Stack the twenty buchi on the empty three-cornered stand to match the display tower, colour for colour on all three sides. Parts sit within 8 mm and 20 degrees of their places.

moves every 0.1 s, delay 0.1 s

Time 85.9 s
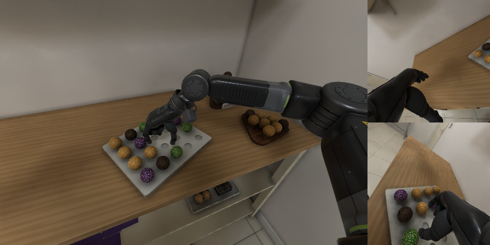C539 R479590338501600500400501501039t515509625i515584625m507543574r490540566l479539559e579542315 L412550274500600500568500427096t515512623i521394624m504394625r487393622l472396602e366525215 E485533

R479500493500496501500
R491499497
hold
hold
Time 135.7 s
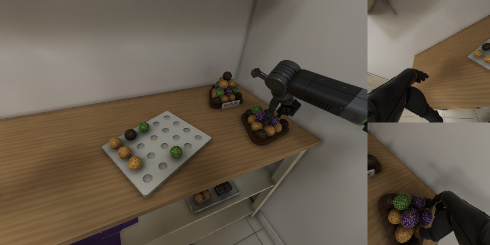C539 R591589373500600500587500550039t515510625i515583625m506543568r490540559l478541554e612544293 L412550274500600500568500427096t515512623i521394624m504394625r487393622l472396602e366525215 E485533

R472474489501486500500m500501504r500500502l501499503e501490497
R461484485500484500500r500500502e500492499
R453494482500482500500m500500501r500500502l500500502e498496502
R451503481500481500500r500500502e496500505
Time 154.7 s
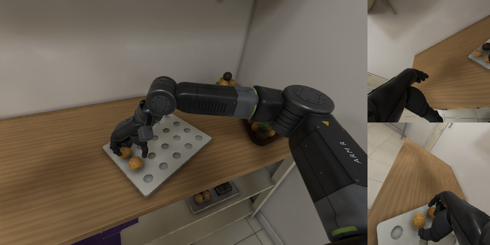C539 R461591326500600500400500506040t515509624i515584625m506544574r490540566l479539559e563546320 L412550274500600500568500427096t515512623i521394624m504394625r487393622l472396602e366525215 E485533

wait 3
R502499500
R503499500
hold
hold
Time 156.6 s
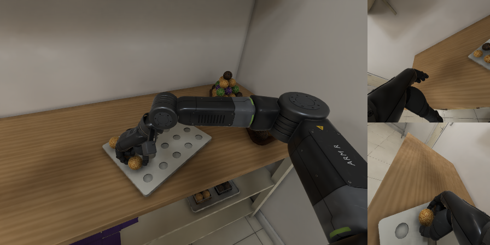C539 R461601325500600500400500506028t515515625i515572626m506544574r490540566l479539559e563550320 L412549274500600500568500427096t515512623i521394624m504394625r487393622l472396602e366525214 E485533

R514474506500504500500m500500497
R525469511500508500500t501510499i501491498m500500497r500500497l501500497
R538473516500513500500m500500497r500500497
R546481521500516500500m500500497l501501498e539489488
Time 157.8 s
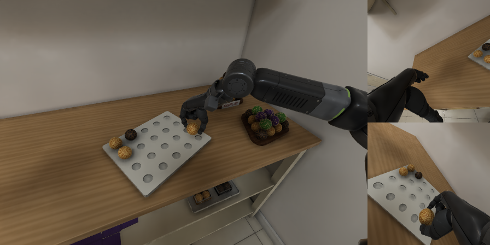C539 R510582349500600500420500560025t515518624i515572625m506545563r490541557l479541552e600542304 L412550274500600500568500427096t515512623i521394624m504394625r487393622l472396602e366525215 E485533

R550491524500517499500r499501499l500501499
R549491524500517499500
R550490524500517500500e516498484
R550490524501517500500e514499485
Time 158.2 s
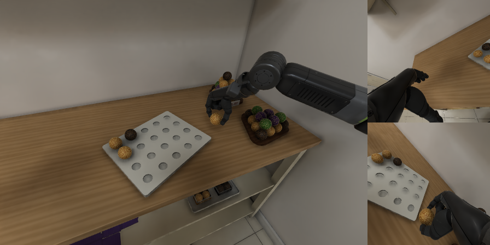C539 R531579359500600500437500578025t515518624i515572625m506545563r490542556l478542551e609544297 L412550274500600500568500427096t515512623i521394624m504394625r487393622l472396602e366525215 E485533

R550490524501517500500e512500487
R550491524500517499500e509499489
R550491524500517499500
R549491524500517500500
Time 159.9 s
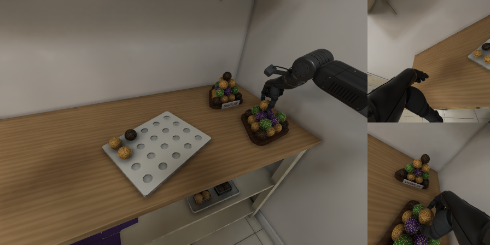C539 R585582385500600500501500600025t515518624i515572625m506545563r490542556l478542551e615545289 L412550274500600500568500427096t515512623i521394624m504394625r487393622l472396602e366525215 E485533

hold
R499499499
R498499499
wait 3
R500501499500501500500t500505499i500496499
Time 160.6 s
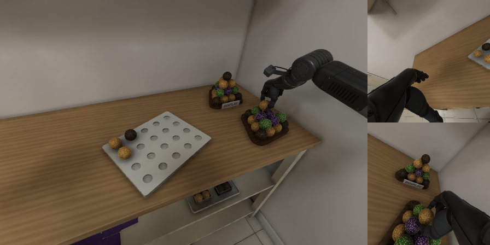C539 R584582385500600500501500600025t515518624i515572625m506545563r490542556l478542551e615545289 L412550274500600500568500427096t515512623i521394624m504394625r487393622l472396602e366525215 E485533

R500504499t501500500i500499500
Rt500499500i500501500
R500501499t500498500i500501500
R499499499i500502500
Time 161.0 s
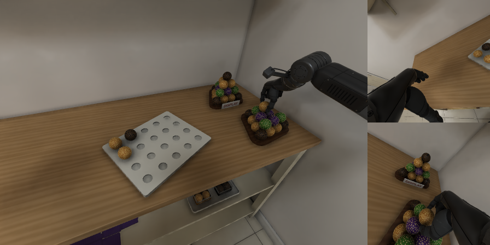C539 R584583385500600500501500600028t515516625i515573625m506545563r490542556l478542551e615546289 L412550274500600500568500427096t515512623i521394624m504394625r487393622l472396602e366525215 E485533

R499497499t500497500i500503500
R499489499t500493500i500509500m500499504r500500503l500499503
R496482498501499500500t500494500i500509500m500498507r500499504
R485477494501495500500m500498507r501497505l501498506
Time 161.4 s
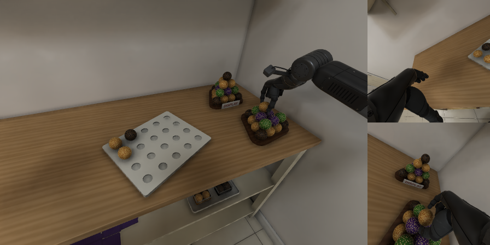C539 R584581385500600500501500600036t515511625i515580625m506544565r490542558l478541552e615545289 L412550274500600500568500427096t515512623i521394624m504394625r487393622l472396602e366525215 E485533

R472477489500491500500t500499500m500500506r500499505l500499503
R458486484500487499500m500501504r500500504l500500503
R448496481500484499500m500501503r500501503l500500502
R445503480500483500500r500500502e496497505
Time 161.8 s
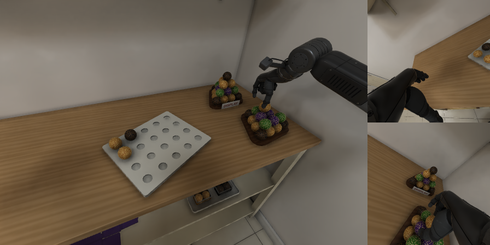C539 R571574380500600501487499599040t515509624i515584625m506543573r490540564l478540557e614544290 L412550274500600500568500427096t515512623i521394624m504394625r487393622l472396602e366525215 E485533

R445506480499483501500r500500502l501500501
R446507479499483500500l501500501
R445507479500483500500
R446507479500483501500l500499501
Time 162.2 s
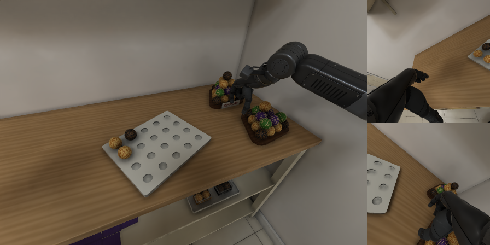C539 R548576372501600500463500593040t515509624i515584625m506544574r490540566l479540559e612543293 L412550274500600500568500427096t515512623i521394624m504394625r487393622l472396602e366525215 E485533

R446506480500482501500e484496515
R446506480500482500500
R445506479500483500500
R446508479500483500500
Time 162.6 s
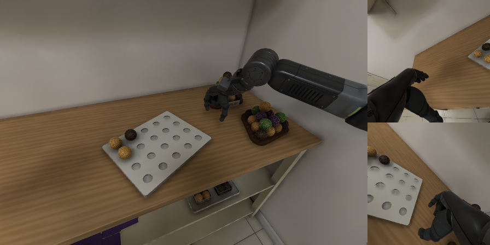C539 R525580364501600500440500580040t515509624i515584625m506544574r490540566l478539559e605542300 L412550274500600500568500427096t515512623i521394624m504394625r487393622l472396602e366525215 E485533

R446507480500482501500
R446506480500482501500e471498519
R446507479500483500500
R446506479500483500500
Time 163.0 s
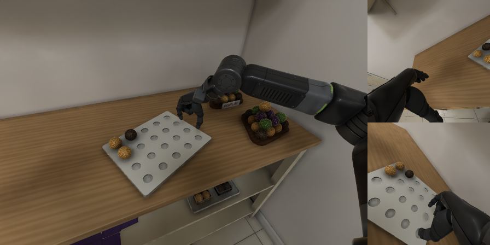C539 R502583355500600500422500562040t515509624i515584625m506544574r490540566l478539559e594542308 L412550274500600500568500427096t515512623i521394624m504394625r487393622l472396602e366525215 E485533

R446507479500483501500
R447506480500483501500e461503516
R447507479500483500500e457503515
R447506480500483500500e457504512
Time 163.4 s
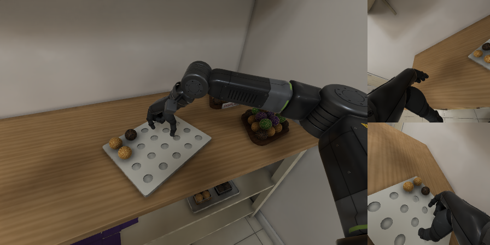C539 R479586347501600500409500541040t515509624i515584625m506544574r490540566l478539559e579543316 L412550274500600500568500427096t515512623i521394624m504394625r487393622l472396602e366525215 E485533

R448507480500483501500e455506510
R452505482500483501500e457506507
R458505483500483501500
R468503487500487501500
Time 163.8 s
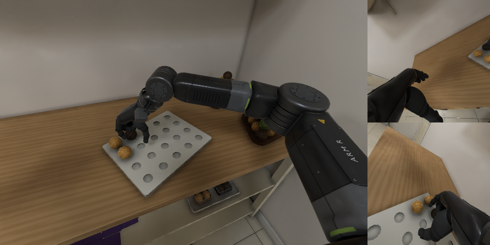C539 R458589339501600500401501517040t515509624i515584625m506544574r490540566l478539559e560545320 L412550274500600500568500427096t515512623i521394624m504394625r487393622l472396602e367525214 E485533

R479502490500491500500
R491500495
R498500498
hold
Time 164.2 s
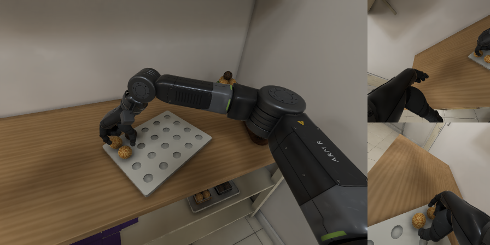C539 R450590336501600500400501506040t515509624i515584625m506544574r490540566l478539559e550547321 L412549274500600500568500427096t515512623i521394624m504394625r487393622l472396602e367525215 E485533

hold
hold
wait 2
R503498500
hold
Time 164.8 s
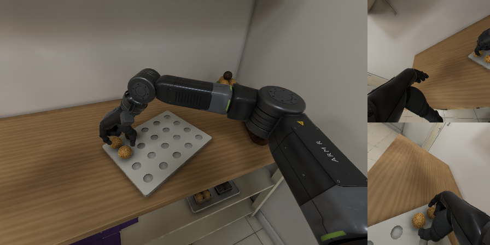C539 R450590336501600500400501506040t515509624i515584625m506544574r490540566l478539559e550547321 L412549274500600500568500427096t515512623i521394624m504394625r487393622l472396602e367525215 E485533

hold
R501499499
hold
R501506499t500504500i500495500
R501519498
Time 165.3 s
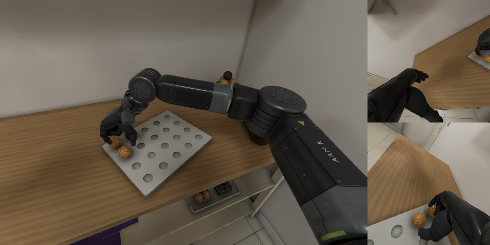C539 R450590336500600500400501506040t515509624i515584625m506544574r490540566l478539559e550547321 L412549274500600500568500427096t515512623i521394624m504394625r487393622l472396602e367525214 E485533

R502527498t500504500i500495500
R502524499t500504500i500495500
R501515499501500501500i500495500e501506500
R501506499t500504500i500495500e501501500
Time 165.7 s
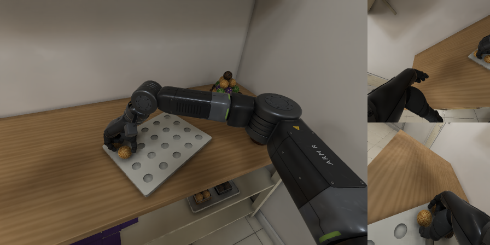C539 R450599336500600500400500506032t515514624i515577625m506544574r490540566l478539559e550552321 L412549274500600500568500427096t515512623i521394624m504394625r487393622l472396602e367525214 E485533

Rt500499500i500495500e500499500
Ri500495500
Rt500501500i500499500
R502495500t500508499i500497499m500500499r500500499l501500499
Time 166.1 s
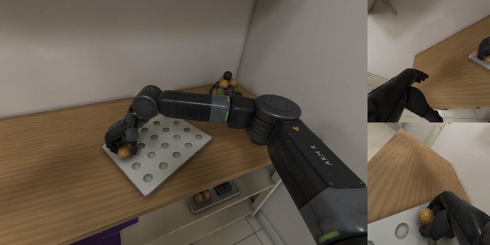C539 R450601336500600501400500506029t515514625i515572625m506544574r490540566l478539559e551553321 L412549274500600500568500427096t515512623i521394624m504394625r487393622l472396602e367525215 E485533

R502487500t501512499i501494499m500500497r500500497l501500497
R510477502500502500500i501493499
R522469505500506500500i501491499m500500497r500500497l501500497
R536469510500512500500t500508499i501490498m500500497r500500497
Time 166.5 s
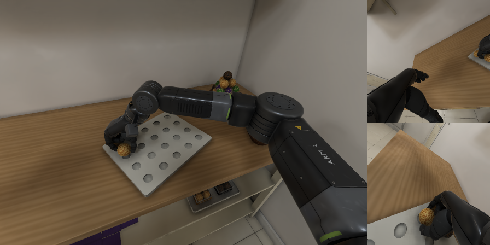C539 R451597336500600500400500507025t515518624i515573625m507544571r490540564l479539557e552550321 L412550274500600500568500427096t515512623i521394624m504394625r487393622l472396602e367525214 E485533

R548476513500516500500m500500497r500500497l500500498e544481494
R554484515500518500500m500500497r500500497l500500498
R556488516499518500500
R556490515499518500500m500500497r500501497l500501498
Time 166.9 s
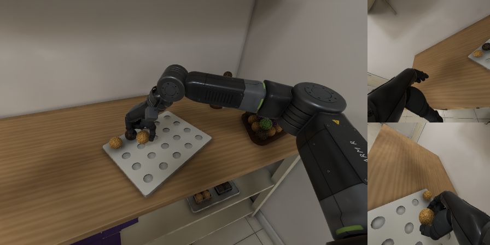C539 R469587342500600501404500528025t515517624i515571625m507544568r490540560l479539554e569544319 L412550274500600500568500427096t515512623i521394624m504394625r487393622l472396602e366525215 E485533

R556490516500518500500e545494483
R556489516500518500500t501509499m500500497l500501498e542493481
R556489516500518499500m500501498r499501499l500501499e538494480
R556490515500518499500
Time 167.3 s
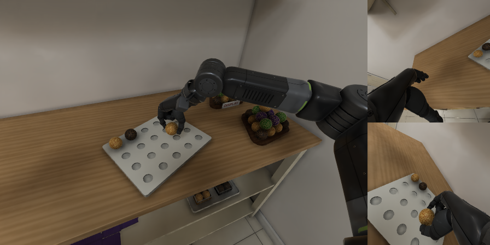C539 R492583348499600500415499552025t515517624i516571625m507544564r490541557l479540552e588541311 L412550274500600500568500427096t515512623i521394624m504394625r487393622l472396602e366525214 E485533

R556489515500519500500
R555490515500519500500r500501499l500501499
R556490516500518500500
R555490516500518499500e524500479
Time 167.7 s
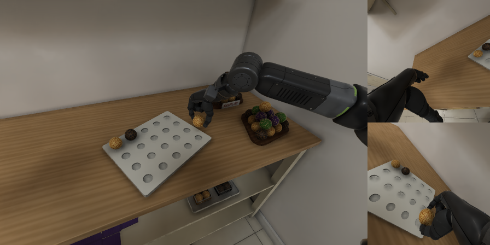C539 R516579355499600500432499573026t515517624i516571625m507545563r490542557l478541551e602542302 L412550274500600500568500427096t515512623i521394624m504394625r487393622l472396602e366525215 E485533

R555490516500518499500e522499479
R555489516500518500500e519499480
R555490516500519500500
R555489516500519499500
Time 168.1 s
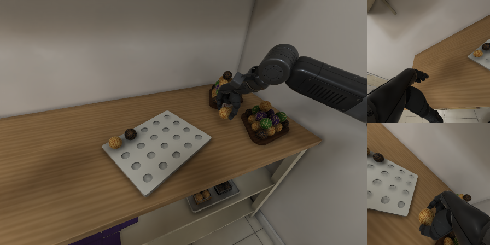C539 R539575362499600500453499588026t515517624i516571625m507545563r490542556l478542551e612542293 L412549274500600500568500427096t515512623i521394624m504394625r487393622l472396602e366525214 E485533

R555490516500518499500
R555489516500518500500
R555490516500518500500
R555491516500519499500
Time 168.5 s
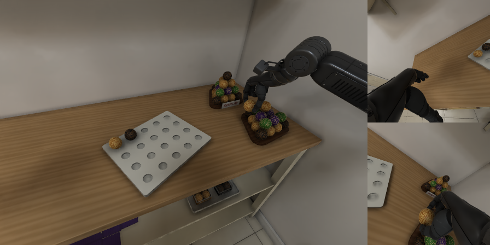C539 R565571370499600500482500598026t515517624i516571625m507545563r490542556l478542551e618544286 L412550274500600500568500427096t515512623i521394624m504394625r487393622l472396602e366525215 E485533

R555492516500519499500e504498495
R551498515500518500500e503498496
R545509513500518500500e503502497
R534521509500517499500e503506497
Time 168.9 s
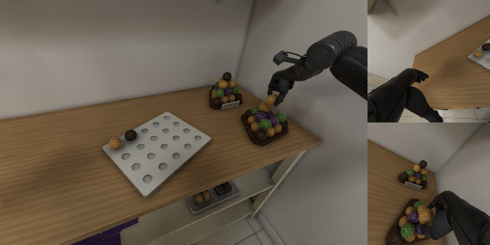C539 R585570376499600500506500600026t515517624i516571625m507545563r490542556l478542551e619544285 L412550275500600500568500427096t515512623i521394624m504394625r487393622l472396602e366525215 E485533

R519527506500514499500e502506498
R507524503501509499500
R501516500
R500508499500501500500
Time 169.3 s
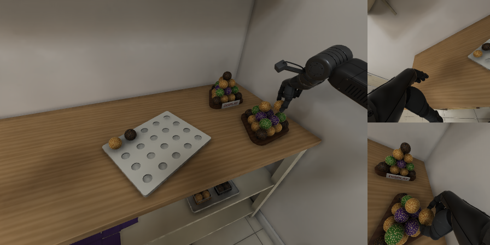C539 R595579379500600500526500597026t515517624i516571625m507545563r490542556l478542551e620546283 L412550274500600500568500427096t515512623i521394624m504394625r487393622l472396602e366525214 E485533

R500502499500501500500
hold
hold
hold
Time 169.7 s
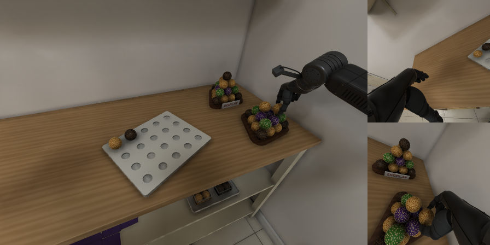C539 R596582379500600500527500596026t515517624i516571625m507545563r490542556l478542551e620546283 L412550274500600500568500427096t515512623i521394624m504394625r487393622l472396602e366525215 E485533

hold
hold
R498498499
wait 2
R499499500
hold
Rt500507499i500494499r500501500
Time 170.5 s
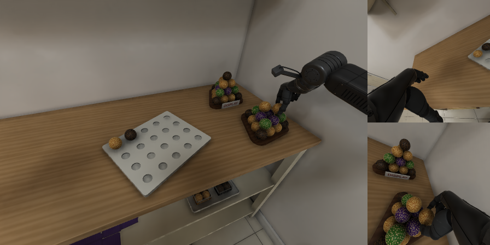C539 R595581379500600500527500596026t515517624i516571625m507545563r490542556l478542551e620546283 L412550274500600500568500427096t515512623i521394624m504394625r487393622l472396602e366525215 E485533

R498502500t500502500i500498500r500501500
R496504501t500499500i500501500r500499500
R497504500t500499500r500499500
R498501500t500498500i500502500
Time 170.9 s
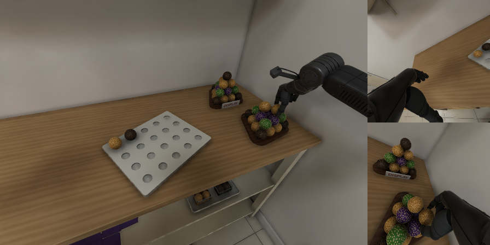C539 R594583379500600500527500596028t515516625i515573625m507545563r490542556l478542551e620547284 L412550274500600500568500427096t515512623i521394624m504394625r487393622l472396602e366525215 E485533

Rt500498500i500502500
R499496499t500495500i500507500m500500502r500500501l500499501
R499490499t500493500i500510500m500499505r500498503l501497503
R498482499500499500500t500496500m500500506r500499506l500499504
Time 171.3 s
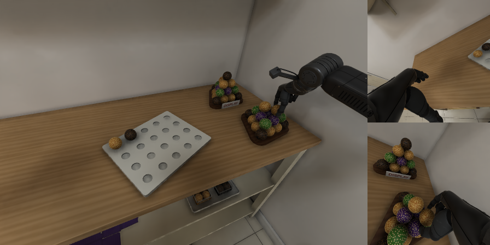C539 R594583379500600500527500596034t515512625i515578625m507545564r490542557l478541551e619547284 L412550274500600500568500427096t515512623i521394624m504394625r487393622l472396602e366525215 E485533

R491473498500496500500m500500506l500499503
R482469495500493500500m500500505r500500503l501500505
R467474492500489500500m500499504r500500502
R454486490500486500500r500500502l501500504e494493507
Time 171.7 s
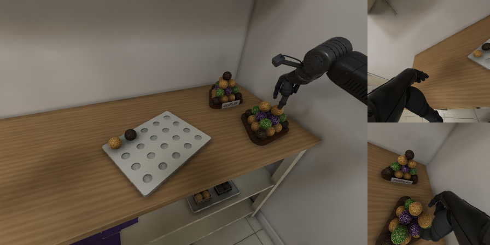C539 R589572378500600500520500598040t515509625i515584625m507544572r490540562l479539557e618544285 L412550274500600500568500427096t515512623i521394624m504394625r487393622l472396602e366525215 E485533

R446497489500485500500r500500502l500500502e494495508
R444504488500485500500m500500501r500500502e493496510
R445508487500485500500r500500502e492498512
R445506488500485500500e489497513
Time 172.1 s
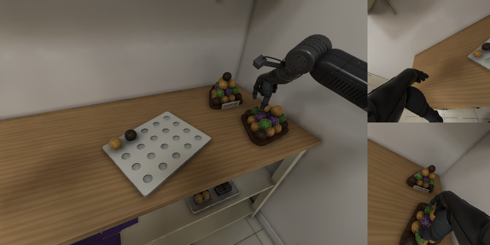C539 R567572374500600500499500600039t515509625i515584625m507543574r490540565l479539560e616543289 L412550274500600500568500427096t515512623i521394624m504394625r487393622l472396602e366525215 E485533

R444507488500485500500e487496515
R444507488500485500500
R445507487500485501500
R445507487500485501500
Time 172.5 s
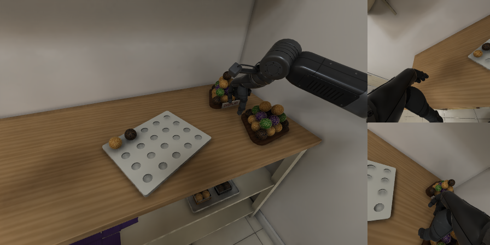C539 R544575369501600500477500597039t515509625i515584625m507543574r490540566l479539560e610541294 L412549274500600500568500427096t515512623i521394624m504394625r487393622l472396602e366525215 E485533

R444507488500485500500
R445508488500485500500e475496520
R445507488500486501500
R445507487500486501500
